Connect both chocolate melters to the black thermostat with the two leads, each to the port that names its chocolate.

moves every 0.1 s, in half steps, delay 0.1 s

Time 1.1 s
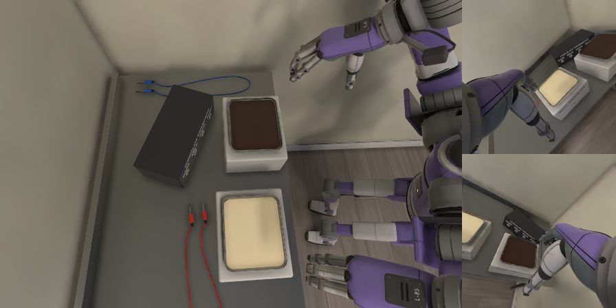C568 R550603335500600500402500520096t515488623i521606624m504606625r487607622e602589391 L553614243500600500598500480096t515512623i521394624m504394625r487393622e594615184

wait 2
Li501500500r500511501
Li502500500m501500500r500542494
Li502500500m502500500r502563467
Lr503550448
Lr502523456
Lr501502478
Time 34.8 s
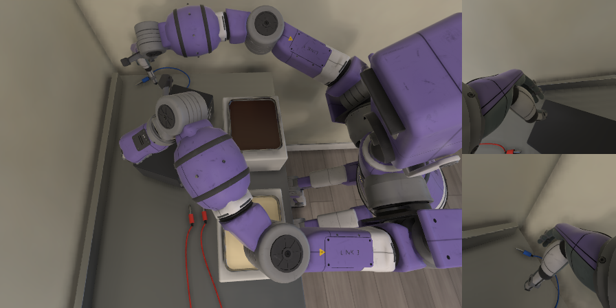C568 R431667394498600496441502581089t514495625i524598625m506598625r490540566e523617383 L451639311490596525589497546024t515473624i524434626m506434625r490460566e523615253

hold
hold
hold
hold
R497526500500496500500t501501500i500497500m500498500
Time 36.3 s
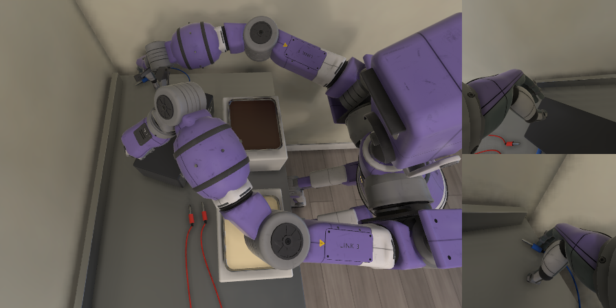C568 R430685395496600497436500576071t515505625i524591626m506590625r490540565e522625386 L451639312492597525587494549024t515473624i524434626m506434625r490460566e523614257

Rt500496499m500505500
Rt500501500i500498500m500498501
R500500500t500508500i500492500m500490500
R500498500t500512500i500489500m500488500
R500498500t500511500i500489500m500488500
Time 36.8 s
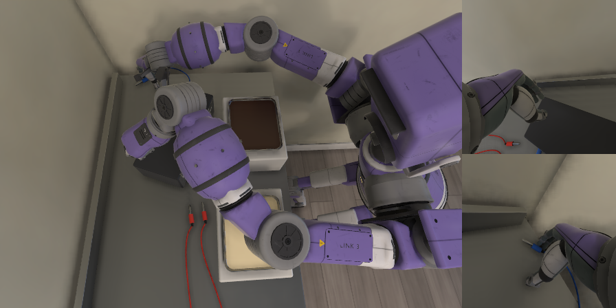C568 R430685395496600497436500576066t515506625i523587626m506586625r490540566e522625386 L451639312493597525587494549024t515473624i524434626m506434625r490460566e523614257

Rt500511500i500489500m500488500
Rt500510500i500489500m500488500
Rt500509500i500488500m500488500
Rt500510500i500494500m500495500
Rt500504500i500494500m500496500
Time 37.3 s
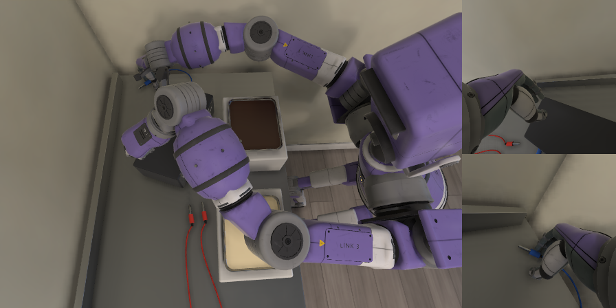C568 R430684396496600497436500576034t515521625i523570626m506569625r490540566e522625386 L451639312492597525587494549024t515473624i524434626m506434625r490460566e523614257

Rt500503499i500496499m500497499
Rt500501500i500497500m500498500
Rt500503499i500498499m500499499
Rt500509498i500496499m500496499r500500498
Rt500501500i501500500m501500500r500500501
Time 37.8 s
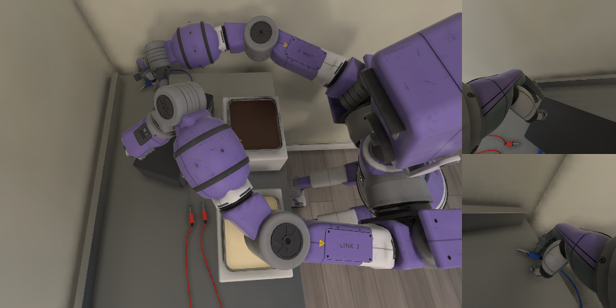C568 R430684396496600497436500576024t515527623i523566625m506566624r490540565e522625386 L451639312492597525587494549024t515473624i524434626m506434625r490460566e523614257

Rt500504500i500498500m500498500r500500499
Rt500497501i500502501m500503501r500500501
hold
R500502500i500502500
R500504500
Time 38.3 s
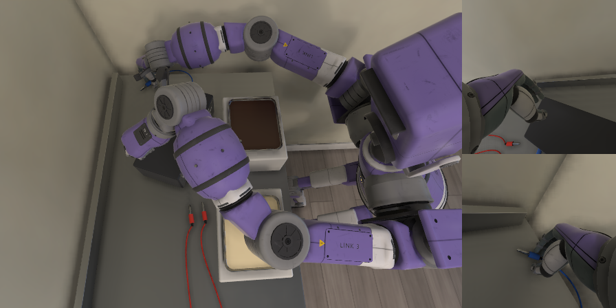C568 R430684396496600497436500576025t515527624i524566626m506567625r490540566e522625386 L451639312492597525587494549024t515473624i524434626m506434625r490460566e523614257

R500504500
hold
hold
hold
R500502500500488500500e505494509
R499502502500478500500
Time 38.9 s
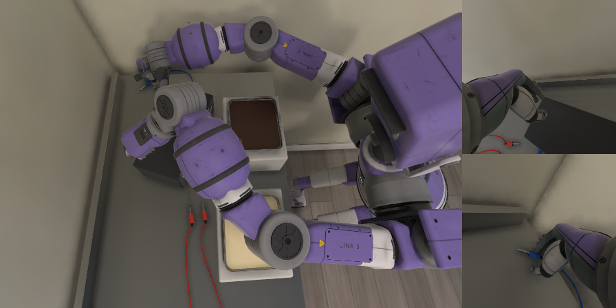C568 R430685396496600497436500576026t515527624i524567625m506567625r490540566e522626386 L451639312492597525587494549024t515473624i524434626m506434625r490460566e523614257

R499502504500472500500
R499504504500474500500
R500502503499484502500
hold
R500502500500498500500t499500500
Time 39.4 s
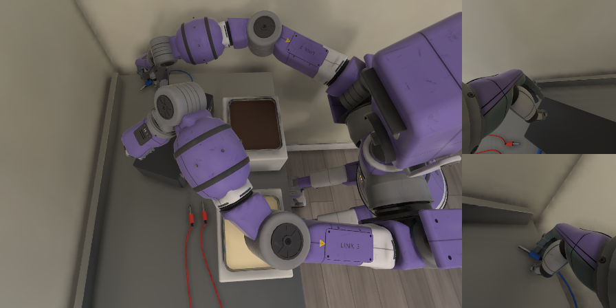C568 R430685396496600496422499562025t516527624i524567625m506567625r490540566e525625391 L452639312492597525587494549024t515473624i524434626m506434625r490460566e523614257

hold
Rm500502501
Rt500502500i500498500m500499501
Rt500504500i500496500m500496500
Ri500496500
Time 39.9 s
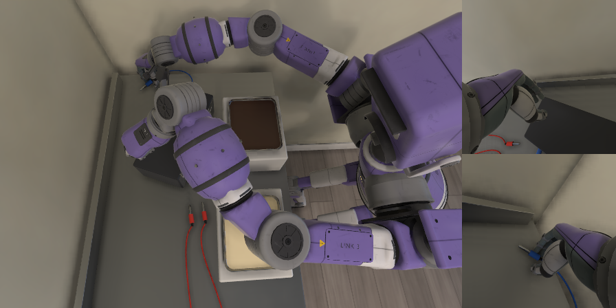C568 R430685396496600496421499562024t515527624i524566625m506566625r490540566e525625391 L452639312492597525587494549024t515473624i524434626m506434625r490460566e523614257

Rt500504500i500496500m500495500
Rt500503500i500496500m500496500
Rt500503500i500496500m500496500
Rt500503500i500495500m500496500
Rt500504500i500495500m500496500
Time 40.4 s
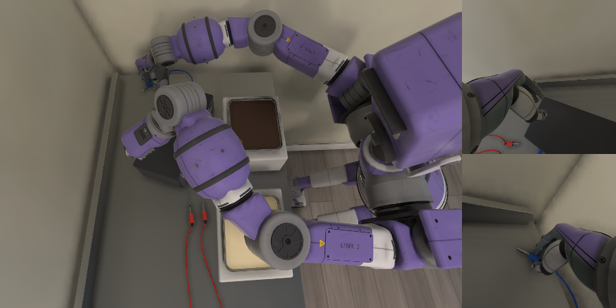C568 R430685396496600496421499562014t515532624i524561625m506560625r490540566e525625391 L452639312492597525587494549024t515473624i524434626m506434625r490460566e523614257

Ri500495500m500496500
Rt500499500i500501500m500496500
Rt500503499i499498499m500500499
Rt500508498i499496498m500499499r500500499
Rt500511497i499494498m500498499r500500497
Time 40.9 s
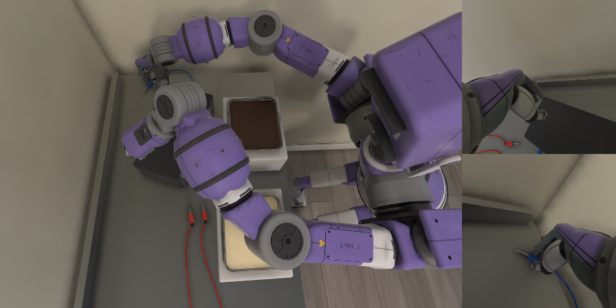C568 R430685396496600496421499562010t515532625i524558626m506556625r490540566e525625391 L451639312492597525587494549024t515473624i524434626m506434625r490460566e523614257

hold
Rr500500497
Rr500500497
Rt501509498
R500498500t501511497i499494498m499496498r500500497
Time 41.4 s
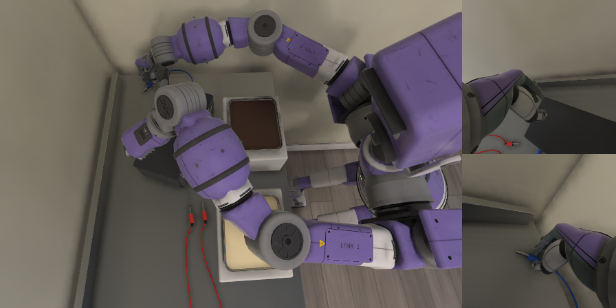C568 R430685396496600496421500562008t515534624i524557625m506556625r490540561e525625391 L452639312492597525587494549024t515473624i524434626m506434625r490460566e523614257

R500480500500502500500t502518494i498491497m499493496
R505454497498504499500t502522492i497489496m499491496r500501497
R525428485495516493500
R547414468492530488500i498488496m500491496r500501498
R563414458490540484500r500501499
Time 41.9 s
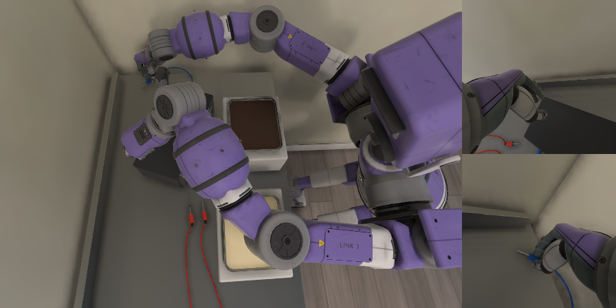C568 R433675394499600494426503568007t515535624i523557626m506556625r490541557e527618392 L451639313493597525587494549024t515473624i524434626m506434625r490460566e523614257

R569418453488546483500r500501499e512442492
R575424453486548483500e512444492
R575430453483548483500e514452493
R566450461483542486500
R549470468488532490500
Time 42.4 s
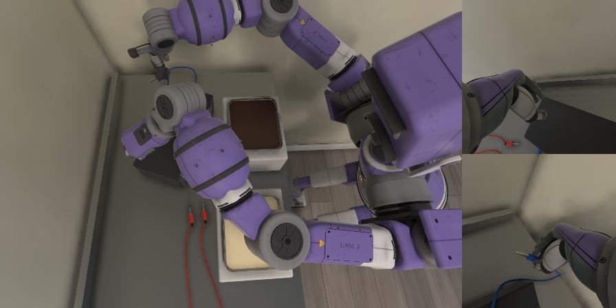C568 R451655382507598480460521589007t515535624i524556626m507556625r490542556e531606392 L451639312493597525587494549024t515473624i524434626m506434625r490460566e523614257

R528488482492518494500
hold
hold
hold
hold
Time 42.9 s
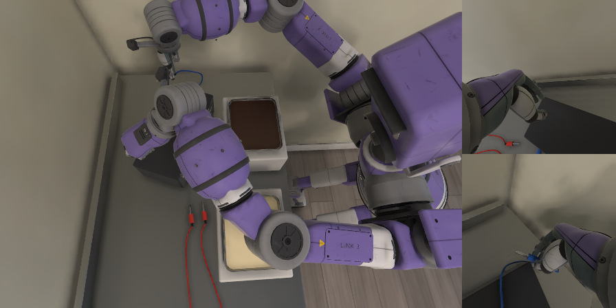C568 R456653379508597475471526592007t515535624i524556626m507556625r490542556e532605392 L451639312493597525587494549024t515473624i524434626m506434625r490460566e523614257

hold
B497501499
B489502495
B477505489
B463508483
B451510478
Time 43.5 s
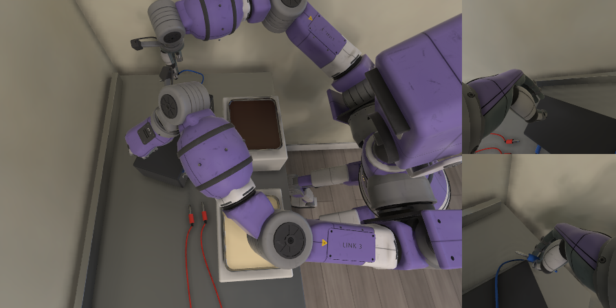C568 R463653381508596475472526592007t515535624i524556626m507556625r490542556e542605393 L457639315493597525588494547024t515473624i524434626m506434625r490460566e530614258

B443512474
B438513471
B435514470
B434515470
B435515470
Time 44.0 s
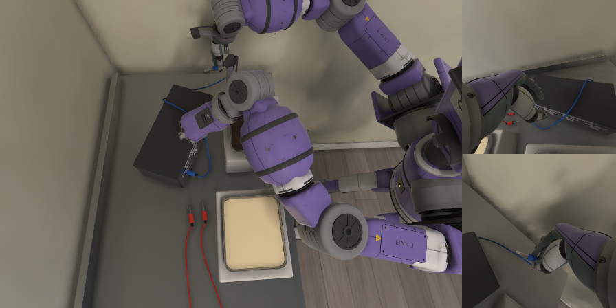C568 R502653390505596474481526595007t515535624i524556626m507556625r490542556e583605395 L490639325496597525592494538024t515473624i524434626m506434625r490460566e557614261

B440513472
B446511475
Rt502512495i498493497m499495498r500501499 B456509480
B468507485
Rt500496503i501499501m500500503r500498510 B509498504
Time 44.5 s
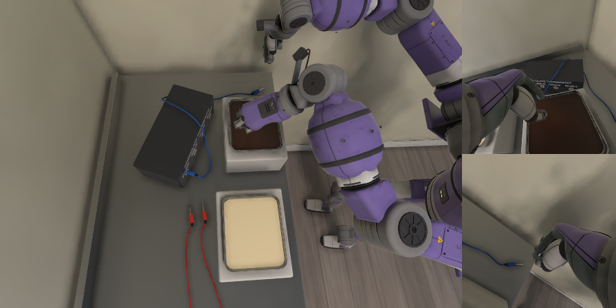C568 R539652395502597474490526596000t515544622i523552624m506551623r490543556e617605393 L521638331497597526595495530024t515473624i524434626m506434625r490460566e580614262

Rt500497503
Rt500499502m501499502
Rt500503499i499498499m500498499
Rt501512495i498493497m500493496r500500498
Rt502520491i497490496m499490494r500500497
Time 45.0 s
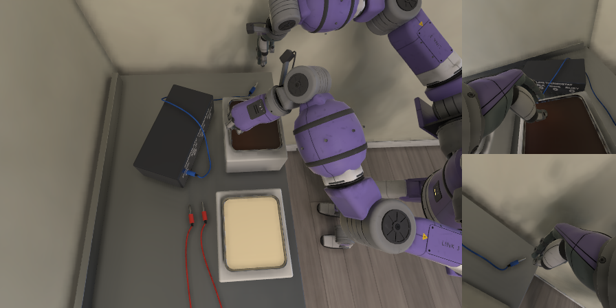C568 R533653395503596474489526596000t515542624i524551625m506550625r490541566e609605393 L515639331497597526595494531024t515473624i524434626m506434625r490460566e575614262

Rt502520491i497489496r500500497
Rt502519492i497490496r500500497
Rt502517492r500500497
Ri497491496m499492496r500500497
Rr500501497
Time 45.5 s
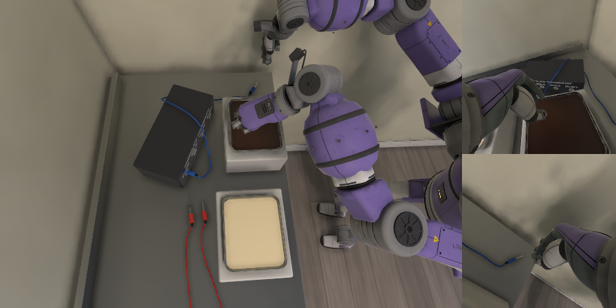C568 R533653395503597474489526596000t515545623i524550625m506549624r490541561e610605393 L516639331497597526595494531024t515473624i524434626m506434625r490460566e575614262

Rt501516492i498492496m499493496r500501497
Rm499493496r500501497 L498502499
Ri498492497r500501498
Ri497493497
R495500496500496500500t501510495i498495498m501497498 L498500499
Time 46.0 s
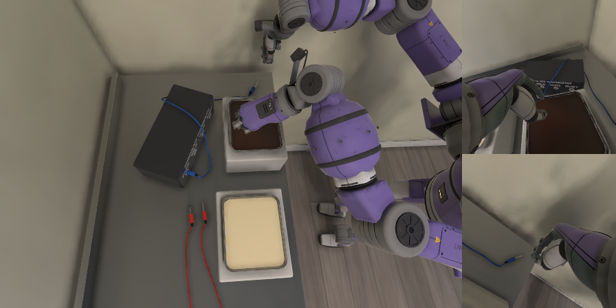C568 R533653395503597474489526596000t515548621i525549625m503547623r490542556e610605393 L516639330497597526595494531024t515473624i524434626m506434625r490460566e575614262

R488496483503486500500t499489503i501511503m502513504r500499502 L499500492
R478490464507472501500t499457505i503540504m500537507r500499505 L498500480
R466482444509456502500t498442502i501554499m500553504r500500507 L495500468
R456478430509446505500t500450498i499542496m501545499r500499506 L493500458
R451476424511440506500t501474496i497521495m502526496r500499505 L492500447
